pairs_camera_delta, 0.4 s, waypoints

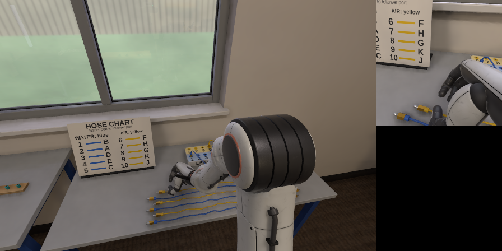R -92 297 848, -53 72 45, -4 -55 83, 10, tips 25 44 155, 25 90 157, 9 62 105, -14 57 94, -30 56 84. Base. Camera 774, 0 -83 -56

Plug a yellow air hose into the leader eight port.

position x=-6 y=+21 z=+13 rotation rx=+0.0 ry=-0.3 rz=-0.1 grip=-1 thumb thumb_x=+0 thumb_y=+0 thumb_z=+0 index index_x=+0 index_y=+0 index_z=+0 middle middle_x=+0 middle_y=+0 middle_z=+0 ring ring_x=+0 ring_y=+0 ring_z=+0 little little_x=+1 little_y=+0 little_z=+0 | base forward=+0 left=+0 turn_left=+0.0
